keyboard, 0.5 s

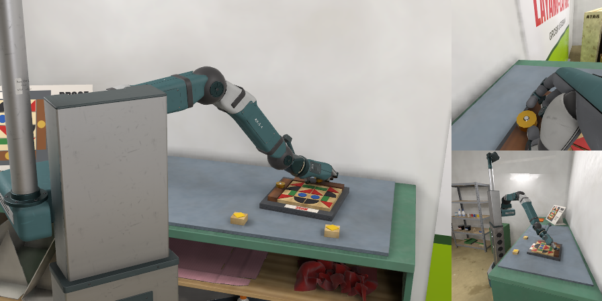R 313 766 1928, 14 64 76, 98 0 -19, 11, tips 0 31 106, 17 68 110, 6 45 63. Base. Camera 821, 1 33 94, 100 -2 0

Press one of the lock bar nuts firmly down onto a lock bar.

> w1 z14 thumb 20 -11 -1 index 0 2 -1 middle 0 -2 11 B 0 0 -0.1
